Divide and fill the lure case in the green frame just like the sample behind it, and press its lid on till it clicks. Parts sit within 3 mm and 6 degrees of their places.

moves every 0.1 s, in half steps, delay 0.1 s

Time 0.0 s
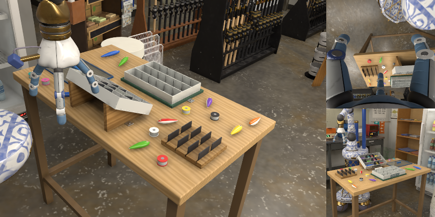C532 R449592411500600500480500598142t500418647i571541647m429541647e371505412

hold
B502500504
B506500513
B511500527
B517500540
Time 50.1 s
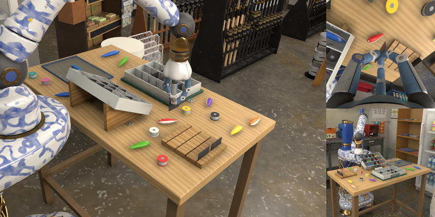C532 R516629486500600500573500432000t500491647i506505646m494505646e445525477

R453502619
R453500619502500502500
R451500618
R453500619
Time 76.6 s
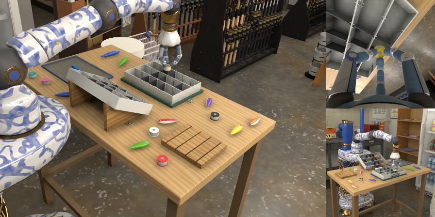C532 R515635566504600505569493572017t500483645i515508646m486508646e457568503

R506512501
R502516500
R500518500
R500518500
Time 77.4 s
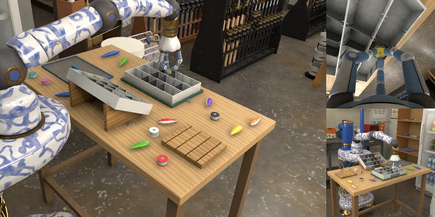C532 R516641567505600506569492572017t500483645i515508646m486508646e457569504

hold
Rt500496499i503502499m497502499
Rt500497499
Rt500496499
Rt500494501i504502500m497502500
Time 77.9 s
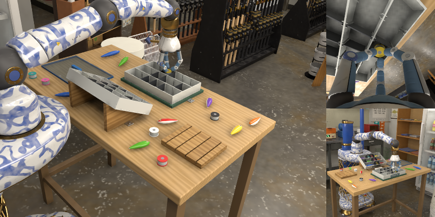C532 R516641567505600506569492572022t500480644i517509645m484509644e457569504

Rt500494502i505503501m495503501
Ri505503502m495503502
Rm495503502
hold
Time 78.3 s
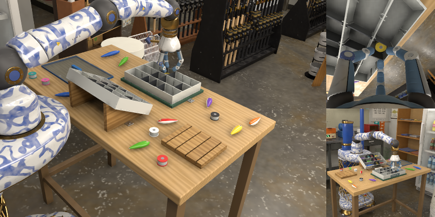C532 R516641567505600506569492572035t500474646i522513647m479512646e457569504

hold
R500496500t500498500i501501500m498501500
R500490498m499501500
R505472491500502500500
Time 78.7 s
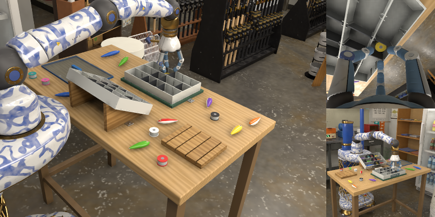C532 R516640567505600506569492572038t500473646i523513647m476513647e457569504

R513456478500504502500
R532462446500510502500
R550478416500514502500
R561490397499520504500
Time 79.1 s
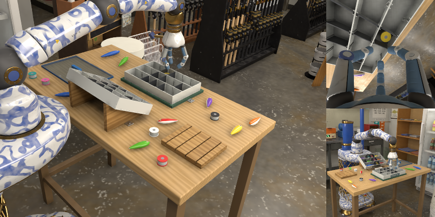C532 R522633556505600505574493567039t500472646i523514647m476514647e460561498

R565496392497524504500
R566500388497526504500
R566500388497526504500
R566498388495526503500
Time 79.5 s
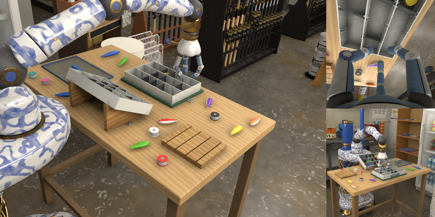C532 R536633532503600504585496553039t500472646i523514647m476514647e466556487

R566500390495526503500
R566502390498526502500
R566502390498524502500
R560510399498520502500
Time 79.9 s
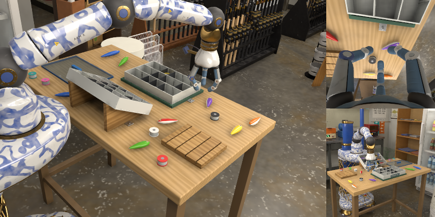C532 R551633506501600501594499534039t500472646i523514647m476514647e474560477

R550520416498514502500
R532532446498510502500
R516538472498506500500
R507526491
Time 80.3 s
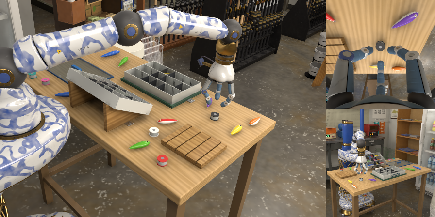C532 R557639496500600500596500528039t500472646i523514647m476514647e480569471

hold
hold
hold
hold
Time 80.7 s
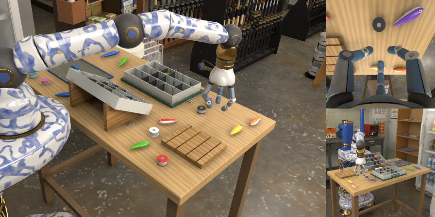C532 R557640496500600500596500528039t500472646i523514647m476514647e480569471

R480500515
R461500531
R452498538
R459498535
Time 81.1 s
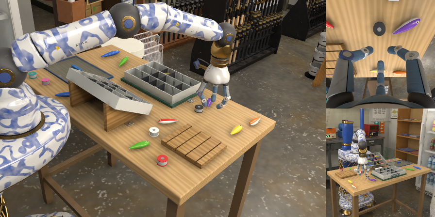C532 R551640501500600500596500528039t500472646i523514647m476514647e476560474

R475498521
R489498507
R498500500
hold
